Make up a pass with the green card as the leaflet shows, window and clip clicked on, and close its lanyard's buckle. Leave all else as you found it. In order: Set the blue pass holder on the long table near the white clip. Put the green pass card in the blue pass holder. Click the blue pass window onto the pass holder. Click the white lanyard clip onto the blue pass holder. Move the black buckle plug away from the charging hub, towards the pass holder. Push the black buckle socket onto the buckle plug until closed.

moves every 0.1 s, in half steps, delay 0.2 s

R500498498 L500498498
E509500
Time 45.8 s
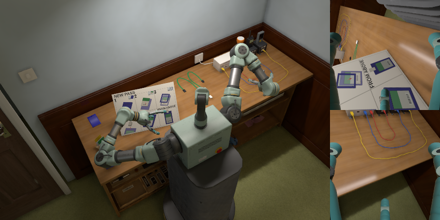C549 R636838591507557582596520478142t500418647i571541647m429541647e589765581 L464853532579557523497541409142t500582647i571459647m429459647e391847460

E532500
E566501
E600501
E627502
E641502
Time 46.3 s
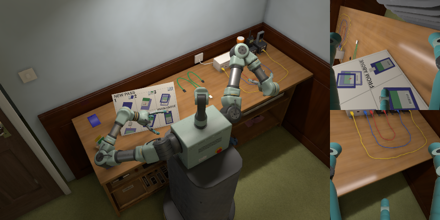C549 R636838591507558582596520478142t500418647i571541647m429541647e589765581 L464853532579557523497541409142t500582647i571459647m429459647e391847460

E640502
E625501
E596501
E560501
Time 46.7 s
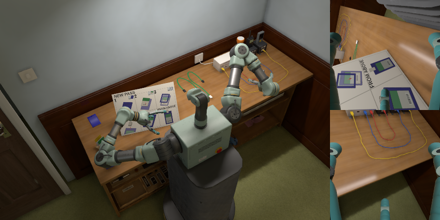C549 R636838591507558582596519478142t500418647i571541647m429541647e589765581 L464853532579557523497541409142t500582647i571459647m429459647e391847460

hold
hold
hold
hold
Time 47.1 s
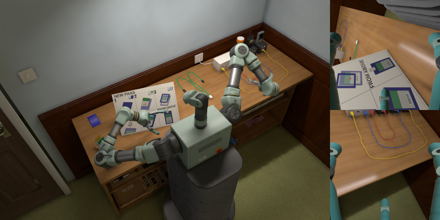C549 R636838591507557582596520478142t500418647i571541647m429541647e589765581 L464853532579557523497541409142t500582647i571459647m429459647e391847460

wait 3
L501496502500498500500
L499494508503494500500
L497490521507486499500e498490501
L493484535512478498500e495486494
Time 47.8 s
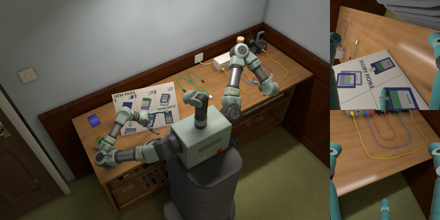C549 R636838591507557582596520478142t500418647i571541647m429541647e589765581 L464853532579557523497541409142t500582647i571459647m429459647e391847460

L489476549514472498500e492478496
L485468560520468496500e492478496
L480458566526464497500e492474496
L474446569533462493500e492470491
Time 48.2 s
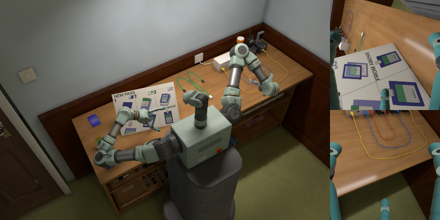C549 R636838591507557582596519478142t500418647i571541647m429541647e589765581 L463850540575555538510547412142t500582647i571459647m429459647e389844460

L473432567539464493500e490470488
L472424560545468491500e491470486
L474414550548472491500e493470488
L477410538549476490500e494470487
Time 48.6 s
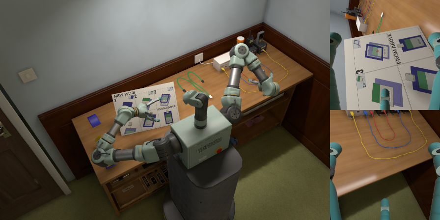C549 R636838591507557582596519478142t500418647i571541647m429541647e589765581 L458841552567544560528560425142t500582647i571459647m429459647e388839458

L484408524548482491500e494474487
L489414512545488491500e497478490
L494422502539494493500e497482490
L498434494535498494500e497486487
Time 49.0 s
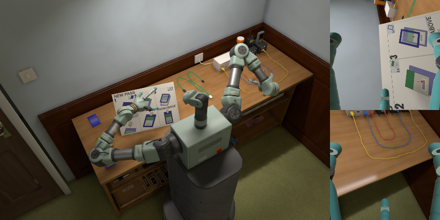C549 R636838591507557582596519478142t500418647i571541647m429541647e589765581 L454825561558520579541577451142t500582647i571459647m429459647e386834455

L501448492526500497500e498492491
L502464493519500497500e498496494
L502480496e500496503
Le498498501
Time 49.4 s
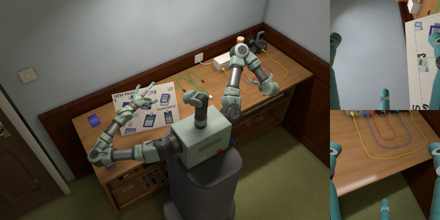C549 R636837591507557582596519478142t500418647i571541647m429541647e589765581 L453812561556499583545584470142t500582647i571459647m429459647e386830453

hold
hold
hold
hold
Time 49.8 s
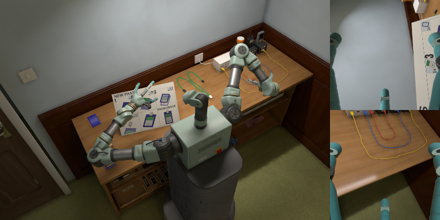C549 R636838591507558582596520478142t500418647i571541647m429541647e589765581 L453810560556497583545585473142t500582647i571459647m429459647e386830453

hold
L502496496
L503496495
hold
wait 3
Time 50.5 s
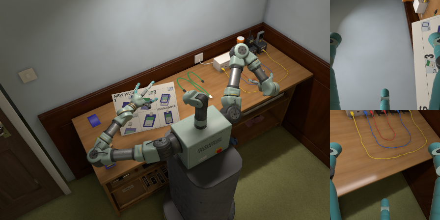C549 R636838591507557582596519478142t500418647i571541647m429541647e589765581 L453810560556497583545585473142t500582647i571459647m429459647e386830453

L499496498503498500500
L492496496506498500500
L481494493510494502500
L467492489515492506500
L455488483521488509500
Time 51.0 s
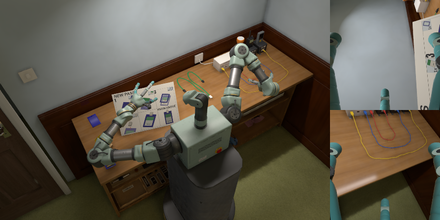C549 R636838591507558582596519478142t500418647i571541647m429541647e589765581 L452810560555495583545586476142t500582647i571459647m429459647e386831451

L442488481525484511500e505508454
L434486475530480514500e506512442
L426486468534476518500
L418482459538474526500e511496426
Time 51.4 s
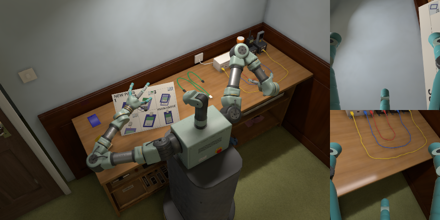C549 R636837591507557582596520478142t500418647i571541647m429541647e589765581 L442808557548486587541591492142t500582647i571459647m429459647e387831443

L415480452538470533500e512484422
L415476446539468537500e514472420
L420474439539466543500
L427470436540466550500
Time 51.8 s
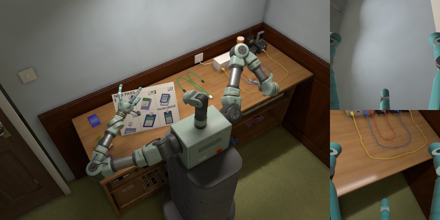C549 R636838591507557582596519478142t500418647i571541647m429541647e589765581 L426804549536473589522595520142t500582647i571459647m429459647e389829429

L438466432541466557500
L450462435540466560500
L464458436539470564500
Re496502501 L481456443537472566500e518420466
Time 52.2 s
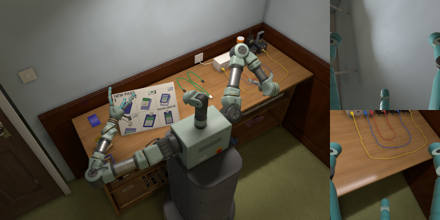C549 R636837591507557582596519478142t500418647i571541647m429541647e589765581 L414799537528462588484588544142t500582647i571459647m429459647e392818415

L497454450537478568500e516410481
L513454460537482568500e513404500
L525454468535488567500e512402511
L533460477535494560500e508412525
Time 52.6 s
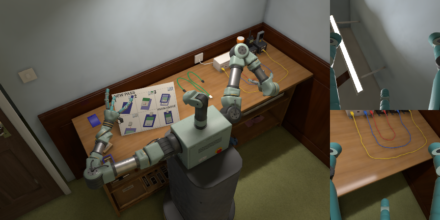C549 R636837591507557582596519478142t500418647i571541647m429541647e589765581 L412792529532456584449566554142t500582647i571459647m429459647e395807411

L542464485534498555500e505416537
L546470493533502548500e503422550
L550474497530504542500e504428557
L548478501530508535500e500438562
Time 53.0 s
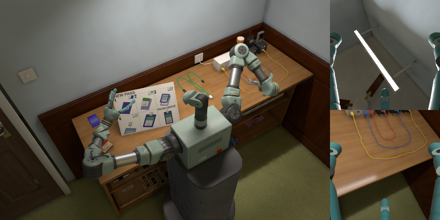C549 R636837591507557582596519478142t500418647i571541647m429541647e589765581 L419784525547453574427526563142t500582647i571459647m429459647e397786416

L548482504527510529500e500446565
L545486507525510523500e499456564
L541492508521510519500e499464561
L534492506517508514500e500474555
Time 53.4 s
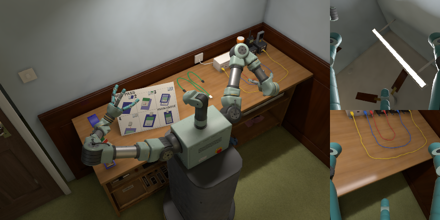C549 R636838591507557582596519478142t500418647i571541647m429541647e589765581 L428781526560452563428500569142t500582647i571459647m429459647e398775427

L529494504515508511500e499478545
L523496502511506507500e500486537
L516498500508504504500e499490527
L507498499
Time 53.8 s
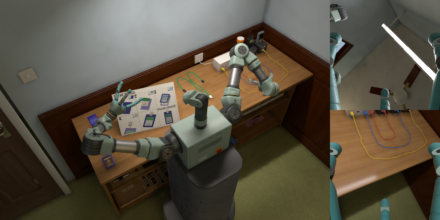C549 R636837591507557582596519478142t500418647i571541647m429541647e589765581 L433781527567451556432488572142t500582647i571459647m429459647e398771435

L504496499
hold
hold
hold
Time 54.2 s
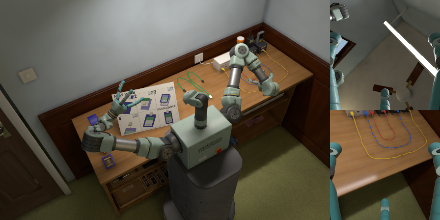C549 R636837591507557582596519478142t500418647i571541647m429541647e589765581 L434781527568450554432486572142t500582647i571459647m429459647e398770437

hold
L502498490503502503500
L505496478504506507500
L509496461507510512500
L515500446510512518500
L517506433513514525500e496536449
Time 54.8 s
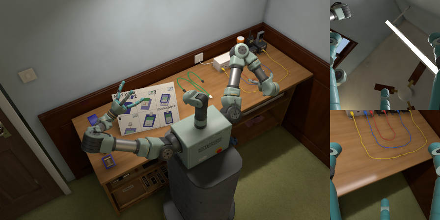C549 R636838591507558582596519478142t500418647i571541647m429541647e589765581 L435781525570451552434484573142t500582647i571459647m429459647e398771436

L518516425516518531500e494546440
L518526422517518535500e492558438
L518542422516518541500e494564443
L515554427516516544500e493572445
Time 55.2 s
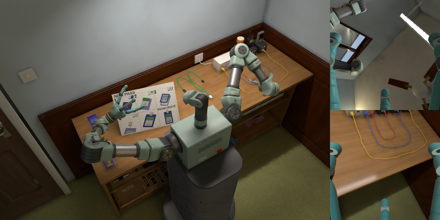C549 R636837591507557582596520478142t500418647i571541647m429541647e589765581 L438783513581459541445468577142t500582647i571459647m429459647e398776427

L511566436514514548500e493578454
L506572448514512548500e492580462
L500576463513508549500e491580474
L496576477512506545500e490578482
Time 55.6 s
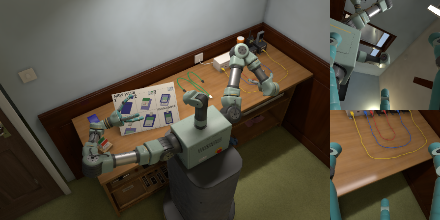C549 R636837591507557582596519478142t500418647i571541647m429541647e589765581 L441796500594483530466446577142t500582647i571459647m429459647e396792414

L491570489509502542500e489572496
L490562498508500538500e490564501
L490552503507498530500e491556505
L493540504507498523500
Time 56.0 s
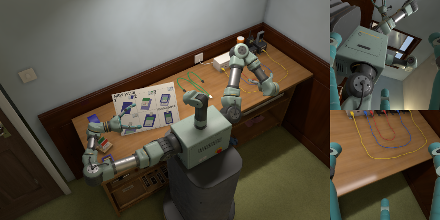C549 R636837591507557582596519478142t500418647i571541647m429541647e589765581 L439808497596504527482435574142t500582647i571459647m429459647e395802412

L495526504504498517500
L498512501
hold
hold
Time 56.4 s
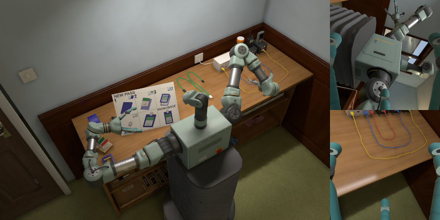C549 R636837591507557582596519478142t500418647i571541647m429541647e589765581 L438816498594517529491431571142t500582647i571459647m429459647e394808412

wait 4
L502496496
hold
hold
hold
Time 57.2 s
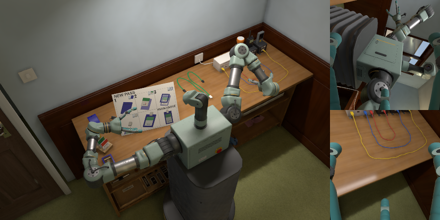C549 R636837591507557582596519478142t500418647i571541647m429541647e589765581 L438816499594517529491431571142t500582647i571459647m429459647e394809412

hold
R502504493496498498500
R501516483488492495500e498518513
R500532466474482488500e497534521
R499550446460472481500e497552531
R498560423447462477500e498568538
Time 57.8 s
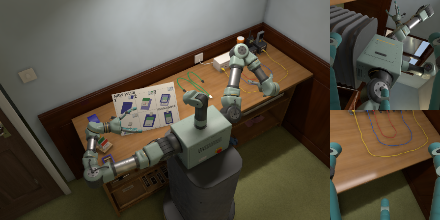C549 R636839589506561579597517480142t500418647i571541647m429541647e589766582 L437816498594517529491430571142t500582647i571459647m429459647e394809412

R497564400435454476500e501584541
R499556381428448480500e504594541
R499544365425444485500e508602538
R498524358424444491500e512602529
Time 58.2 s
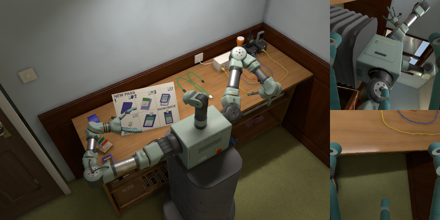C549 R635852571499586550600498506142t500418647i571541647m429541647e590781589 L438816499594517529491430571142t500582647i571459647m429459647e394809412

R498506361428448498500e515602524
R497488372434456503500e514588517 L502498496
R495478392443464506500e513576510
R494474416455472509500e511560507
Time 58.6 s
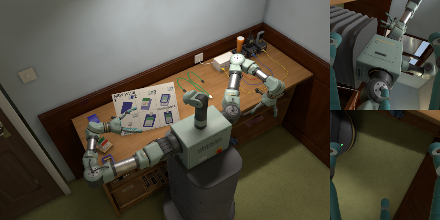C549 R634855545493600506592504538142t500418647i571541647m429541647e593798594 L438816499594517529491430571142t500582647i571459647m429459647e394809412

R495478444470482507500e504540505
R497486471e503526503
R500494487e498508501
R502498496498500501500e497504503
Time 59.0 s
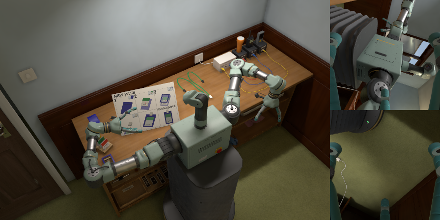C549 R633851533490598483586517548142t500418647i571541647m429541647e595806594 L438816498594517529491431571142t500582647i571459647m429459647e394809412

R502500499
hold
hold
hold
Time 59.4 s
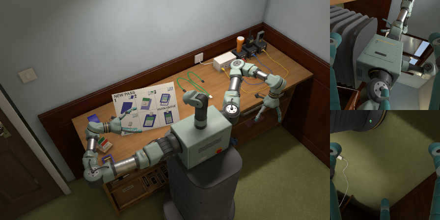C549 R633851533489598483586518548142t500418647i571541647m429541647e595806594 L438816498594517529491430571142t500582647i571459647m429459647e394808412

hold
R502498496
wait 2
R502498499
hold
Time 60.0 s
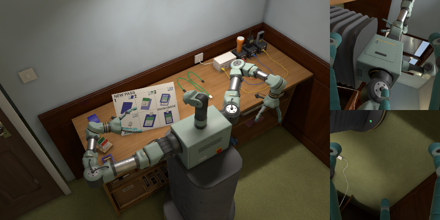C549 R633851533489598483586518548142t500418647i571541647m429541647e595806594 L438816498594517529491431571142t500582647i571459647m429459647e394808412

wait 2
R503496497499498498500
R505490493
R508482485495494497500
R513472478490492498500
R515462471486488496500e506504498
R518452466483486496500e512510498
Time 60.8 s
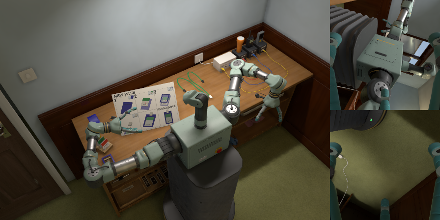C549 R634849531491598481585518549142t500418647i571541647m429541647e596806594 L438816498594517529491430571142t500582647i571459647m429459647e394808412

R518440459479484494500
R519428455475482495500
R516416450469482495500e513502494
R512404446465482496500e518506493
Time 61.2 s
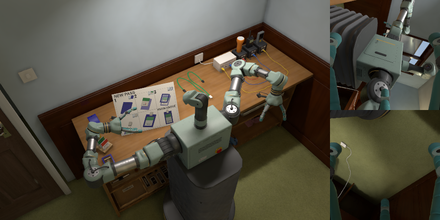C549 R637842526495596471582520554142t500418647i571541647m429541647e598807594 L438816498594517529491430571142t500582647i571459647m429459647e394808412

R505390444461482497500e520510493
R496378446457482499500e522506492
R485366448453484503500e526510491
R472356451450486506500e525510492
